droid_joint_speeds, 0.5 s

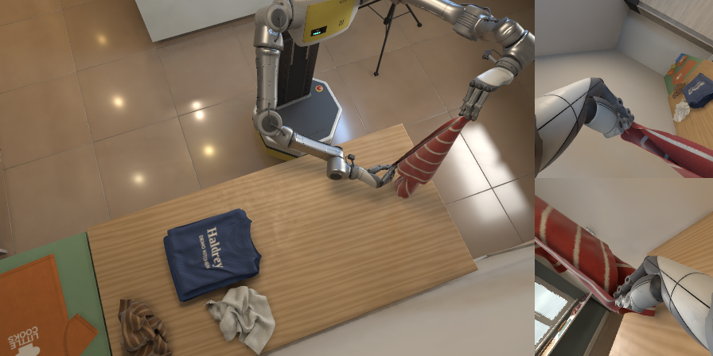R joints 50 34 -74 76 49 17 99, 732 21 944, -8 99 -10, 100 8 1, 0, tips 17 44 135, 27 53 135, 7 53 137, -11 51 132. L joints 85 44 -26 76 105 -61 -43, 772 75 1441, 48 -52 -71, 2 81 -58, 0, tips 18 -45 133, 27 -51 135, 5 -54 136, -11 -52 132. Torso joints 772. Base. Camera 1038 -688 2459, -30 14 -94, 41 91 0

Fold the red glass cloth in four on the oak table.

[-0.09, 0.26, 0.20, 0.36, -0.10, -0.30, -0.13, 1.00, 0.000, 0.000, 0.000, 0.000, 0.000, 0.000, 0.000, 0.000, 0.000, 0.000, 0.000, 0.000, -0.10, 0.14, -0.10, 0.32, -0.20, 0.16, 0.37, 1.00, 0.000, 0.000, 0.000, 0.000, 0.000, 0.000, 0.000, 0.000, 0.000, 0.000, 0.000, 0.000, 0.000, 0.000, 0.000, 0.000]
